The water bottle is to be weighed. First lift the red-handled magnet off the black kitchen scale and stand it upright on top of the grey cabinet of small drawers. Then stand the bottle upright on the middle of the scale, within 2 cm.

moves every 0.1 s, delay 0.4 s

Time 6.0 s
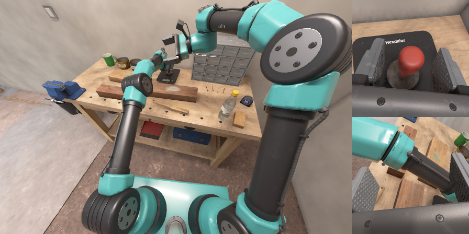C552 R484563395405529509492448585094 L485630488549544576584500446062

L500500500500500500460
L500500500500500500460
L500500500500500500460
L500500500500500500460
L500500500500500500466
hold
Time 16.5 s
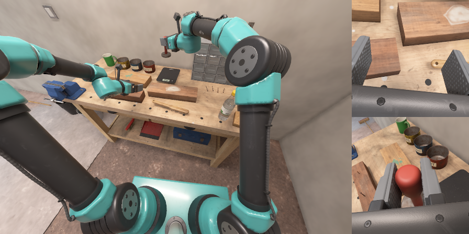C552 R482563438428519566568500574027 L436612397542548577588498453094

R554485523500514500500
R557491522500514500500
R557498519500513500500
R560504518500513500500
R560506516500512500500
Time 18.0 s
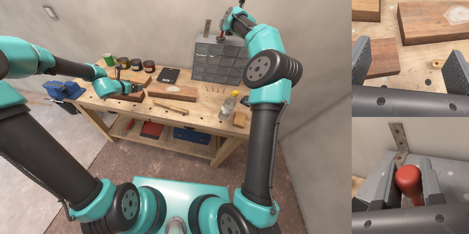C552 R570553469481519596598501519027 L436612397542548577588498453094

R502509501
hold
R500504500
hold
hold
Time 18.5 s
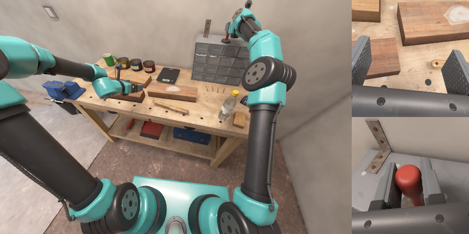C552 R581557471482519597598501518027 L436612397542548577588498453094

R499503500499500500540 L509499501500501500500
R499503500499500500540 L520497503501503499500
R500500500500500500540 L531496504502505498500
R500499499500500500540 L540494504502507498500
R502499492500500500540 L551493503502509498500
R503497484500500500534 L558491501502510498500
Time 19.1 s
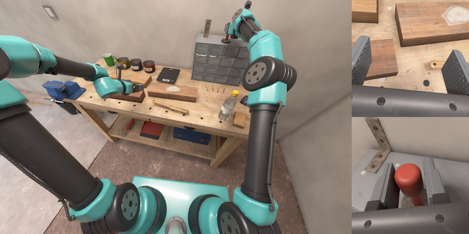C552 R580558471482519597598500518038 L439612397544547577587498452094

R505493475 L561490498503510498500
R505491468 L561490496503510497500
R505490462498499500500 L560490493502511497500
R504495459495498500500 L561491491502511497500
R502498463494498500500 L560491488503510498500
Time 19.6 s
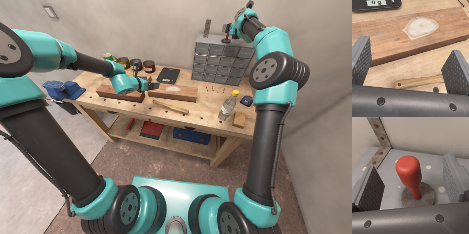C552 R581557466482519597598500518083 L466608399557543570579497439094

R500501469494498500500 L560491485502510498500
R499501477496498500500 L558490482502510497500
R500500483497499500500 L559491479502511497500
R500501492 L557492478502510498500
R500500497 L558491475502510498500
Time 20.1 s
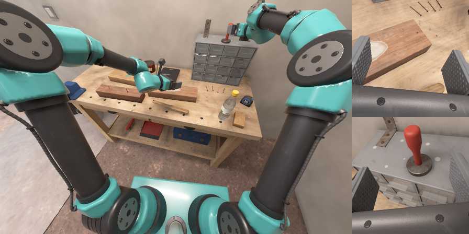C552 R583554446480525595598501520094 L499603393571537560565497424094

L555492473502510498500
L554492470503510498500
L548494471502509498500
L543494472502508499500
L536495475501507499500
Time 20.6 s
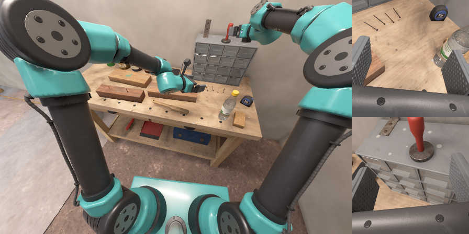C552 R583554440479528594598502521094 L532598381583532546549497413094

L529496478501506499500
L521498483501504499500
L515499488501503499500
L507499494500502500500
hold
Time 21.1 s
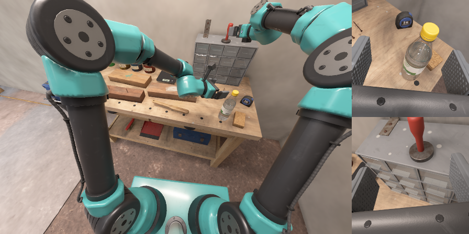C552 R583554440479528594598502521094 L555595366590528534535499407094

hold
hold
hold
L503508500
L506516501
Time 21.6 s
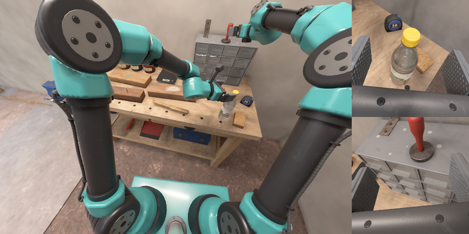C552 R583554440479528594598502521094 L561594361591528530532500405094

L509524502
L513530502
L517534504
L521536506
L521533506
L519528506
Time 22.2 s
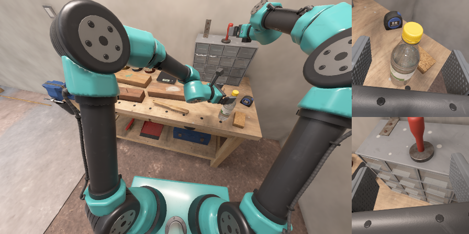C552 R583554440479528594598502521094 L563600361591528530532500405094

L516523506
L513519504
L509513503
L506509502
hold
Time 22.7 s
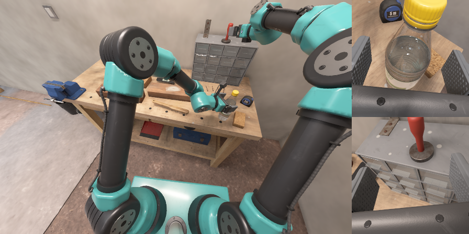C552 R583554440479528594598502521094 L574618364591528530532500405094

hold
L500500500
hold
L500500500500500500463
hold
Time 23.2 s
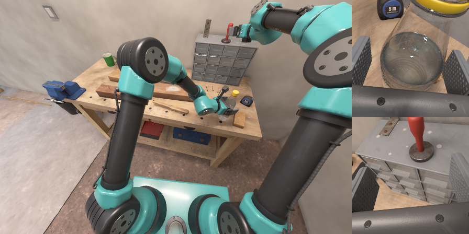C552 R583554440479528594598502521094 L578625365591528530532500405094

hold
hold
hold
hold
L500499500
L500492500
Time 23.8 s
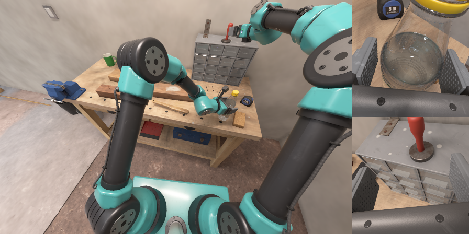C552 R583554440479528594598502521094 L578625366591528530532500405074

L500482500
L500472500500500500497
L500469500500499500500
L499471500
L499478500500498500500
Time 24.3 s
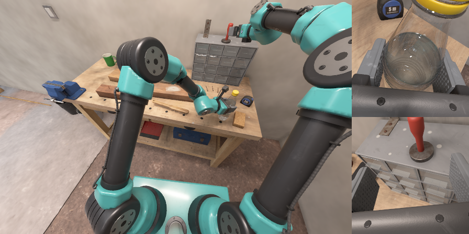C552 R583554440479528594598502521094 L578624365591528530532500405060

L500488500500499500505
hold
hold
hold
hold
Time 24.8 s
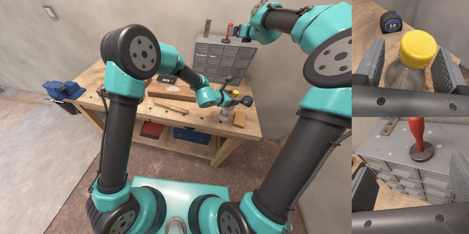C552 R583554440479528594598502521094 L578609366591528532533500406062

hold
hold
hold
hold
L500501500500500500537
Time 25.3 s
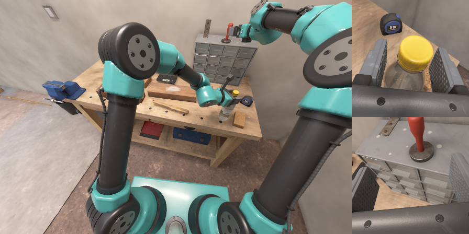C552 R583554440479528594598502521094 L578608366591528532533500406057

L500503500
L500508500
L500514500
L500521500500501500500
L501526500
L501525500
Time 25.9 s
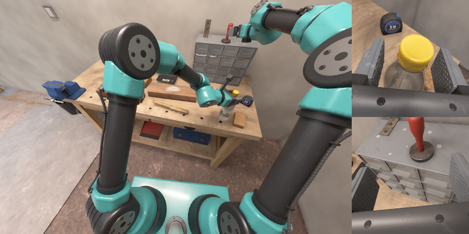C552 R583554440479528594598502521094 L578609366591528532533500406067

L500521500
L500515500500501500500
L500510500
L500504500
hold
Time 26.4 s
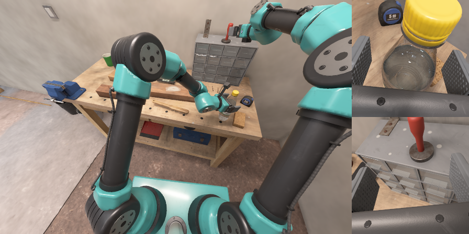C552 R583554440479528594598502521094 L578620366591528531532500405094

hold
L500500500500500500463
hold
hold
hold
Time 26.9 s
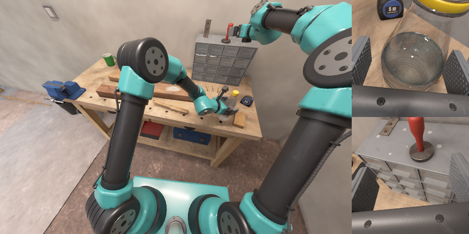C552 R583554440479528594598502521094 L578625366591528530532500405094

hold
hold
hold
hold
L500496500
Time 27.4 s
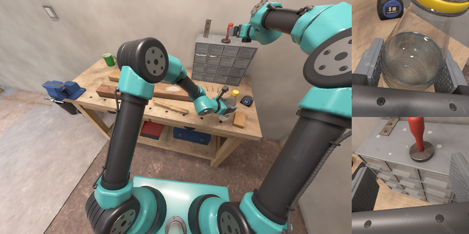C552 R583554440479528594598502521094 L578625366591528530532500405063

L500487500500500500497
L500476500500500500497
L500469500500499500500
L500469500
L499473500500499500500
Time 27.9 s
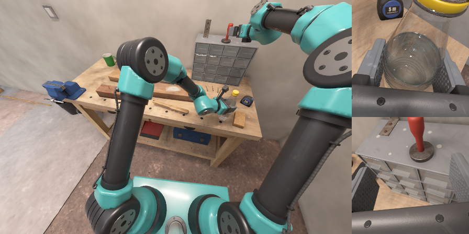C552 R583554440479528594598502521094 L578624365591528530532500405060

L499481500
L500491500500499500500
hold
hold
hold
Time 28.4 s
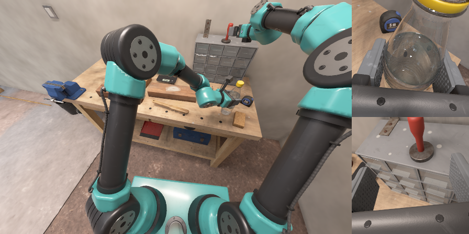C552 R583554440479528594598502521094 L578610366591528531533500406059

L494493504501499499497
L486487510501498499497
L475487518500497500497
L467492525500496500497
L459495531500494500497
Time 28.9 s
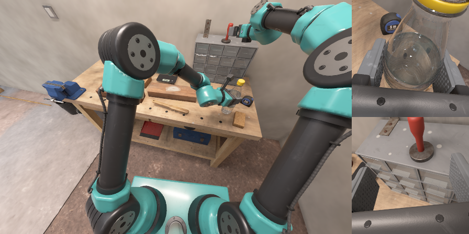C552 R583554440479528594598502521094 L578608366590528532534500406059

L454499535500493500497
L451499537500492500497
L452499538500492500497
L454499539500492500497
L455500543500491500497
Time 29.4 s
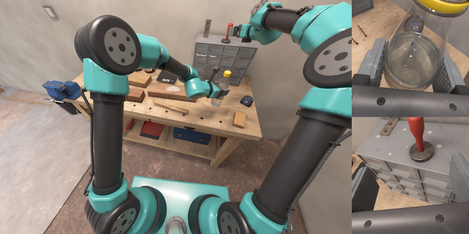C552 R583554440479528594598502521094 L561603379587528540542500409059

L458499544500491500497
L461499546500491500500
L463499548500490500497
L465500551500490500500
L467499553500490500497
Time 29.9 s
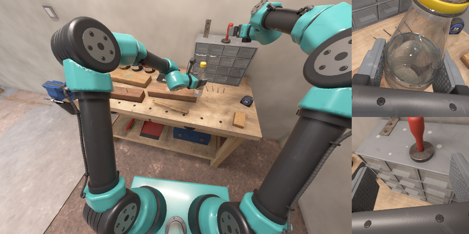C552 R583554440479528594598502521094 L537604399581528552554500416059

L470499553500490500500
L471499554500491500497
L472499554500491500500
L473498554500491500500
L473499555500492499500
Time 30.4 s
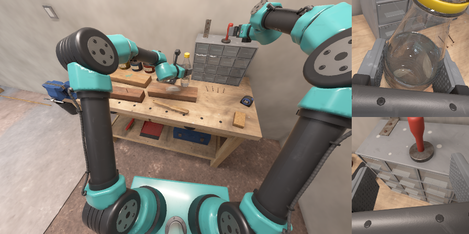C552 R583554440479528594598502521094 L517604426571528565568500426059

L473502554500493499500
L472507553500493500500
L474512547500494500500
L475518541500495500500
L479522532
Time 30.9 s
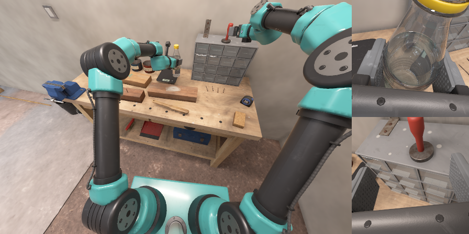C552 R583554440479528594598502521094 L500604460559528576579500439059

L484522523501498500500
L490520515501499500497
L495517508500500500497
L498514504500500500497
L500508501500500500497
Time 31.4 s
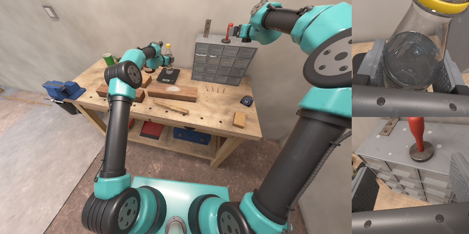C552 R583554440479528594598502521094 L487612480552528580584500445059

L501504500500500500497
L501501499500500500497
L501501500500500500497
L501501500500500500497
L501502500500500500535
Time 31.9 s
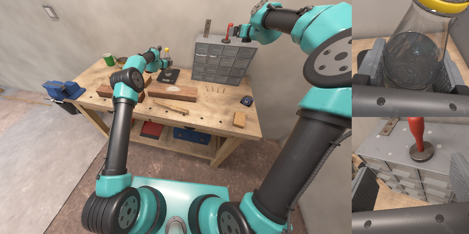C552 R583554440479528594598502521094 L483621485552528581584500446059

L500501500
L500500500
L500498500
L500499499
L496499493
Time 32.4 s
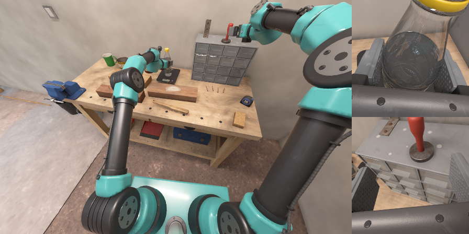C552 R583554440479528594598502521094 L484621485552528581584500446067

L491498486
L485495479
L482493473
L482492470
L485492469498501500500
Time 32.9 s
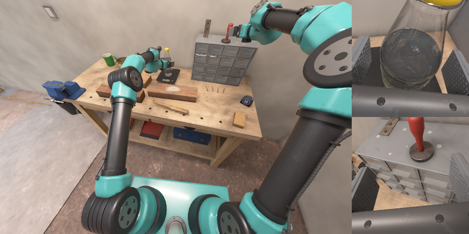C552 R583554440479528594598502521094 L483621484552528581584500446094

L488490465496502500500
L493488463495502500500
L496489465495502500500
L497491469495502501500
L498495477496502501500
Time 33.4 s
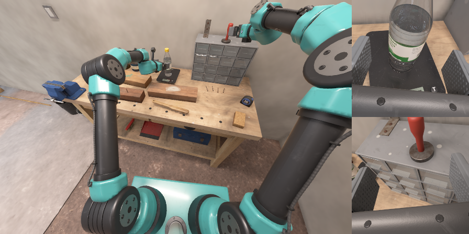C552 R583554440479528594598502521094 L474616468552529580584499446094

L499496484
L500499491
hold
hold
hold
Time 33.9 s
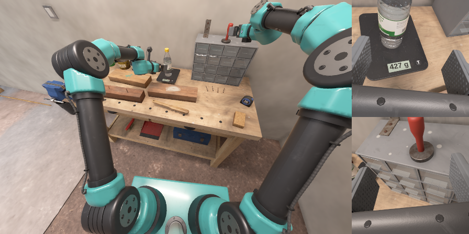C552 R583554440479528594598502521094 L471611452554535577583496444094

hold
hold
hold
hold
hold
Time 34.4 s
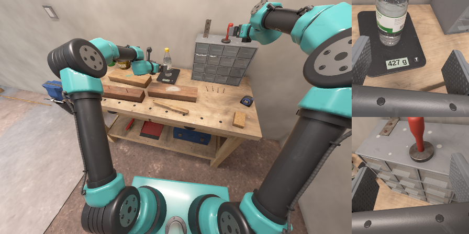C552 R583554440479528594598502521094 L471611450554536576582496443094

hold
hold
hold
hold
hold
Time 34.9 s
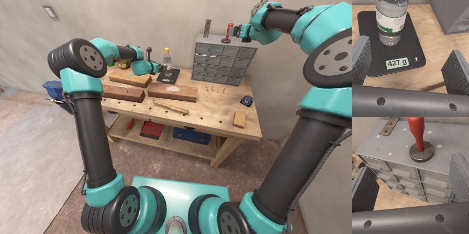C552 R583554440479528594598502521094 L471611450554536576582496443094

done
